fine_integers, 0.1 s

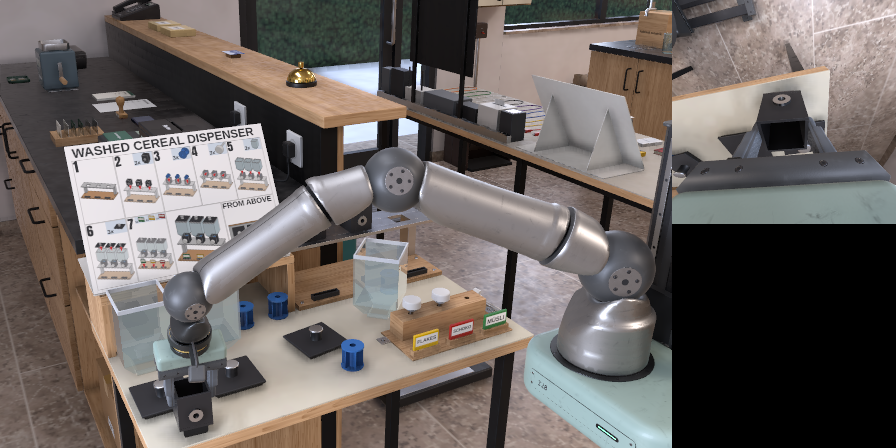R 653 -320 73, -3 -27 -96, 99 -10 0, 59. Base. Camera 922 714 809, -43 -82 -38, -88 47 0
65335,-31996,7310,21854,19752,-2982,5865,0,0,0

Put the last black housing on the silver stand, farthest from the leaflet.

65326,-31978,7304,21849,19758,-2981,4729,2,-1,0
